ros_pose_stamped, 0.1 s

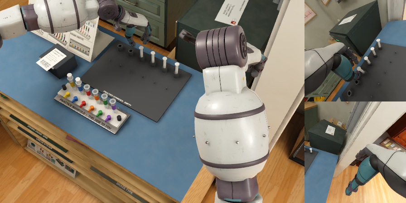R 793 -155 491, 0 0 -100, 100 0 0, 119, tips 21 -14 152, 30 130 154, 6 130 155. L 911 414 138, -1 -1 -100, -98 22 1, 30, tips 21 -33 153, 34 -83 155, 9 -83 154. Base. Camera 285 -440 1189, 36 44 -82, 76 -65 -2
right_pose: {position: {x: 0.7932, y: -0.1552, z: 0.4912}, orientation: {x: 0.707, y: 0.707, z: 0.000, w: 0.002}}
right_gripper: {position: 0.1190}
right_thumb: {thumb_x: 0.0213, thumb_y: -0.0136, thumb_z: 0.1519}
right_index: {index_x: 0.0300, index_y: 0.1296, index_z: 0.1536}
right_middle: {middle_x: 0.0057, middle_y: 0.1303, middle_z: 0.1545}
left_pose: {position: {x: 0.9109, y: 0.4136, z: 0.1382}, orientation: {x: 0.625, y: -0.781, z: 0.000, w: 0.005}}
left_gripper: {position: 0.0296}
left_thumb: {thumb_x: 0.0213, thumb_y: -0.0333, thumb_z: 0.1534}
left_index: {index_x: 0.0340, index_y: -0.0831, index_z: 0.1549}
left_middle: {middle_x: 0.0093, middle_y: -0.0834, middle_z: 0.1542}
base: {forward: 0.0000, left: 0.0000, turn_left: 0.000}

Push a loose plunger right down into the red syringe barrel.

right_pose: {position: {x: 0.7919, y: -0.1549, z: 0.4920}, orientation: {x: 0.707, y: 0.707, z: 0.000, w: 0.002}}
right_thumb: {thumb_x: 0.0212, thumb_y: -0.0135, thumb_z: 0.1519}
right_index: {index_x: 0.0300, index_y: 0.1295, index_z: 0.1536}
right_middle: {middle_x: 0.0057, middle_y: 0.1302, middle_z: 0.1545}
left_pose: {position: {x: 0.9123, y: 0.4156, z: 0.1262}, orientation: {x: 0.626, y: -0.780, z: 0.002, w: 0.000}}
left_gripper: {position: 0.0298}
left_thumb: {thumb_x: 0.0214, thumb_y: -0.0331, thumb_z: 0.1535}
left_index: {index_x: 0.0339, index_y: -0.0833, index_z: 0.1550}
left_middle: {middle_x: 0.0093, middle_y: -0.0830, middle_z: 0.1542}
base: {forward: 0.0001, left: 0.0001, turn_left: 0.000}
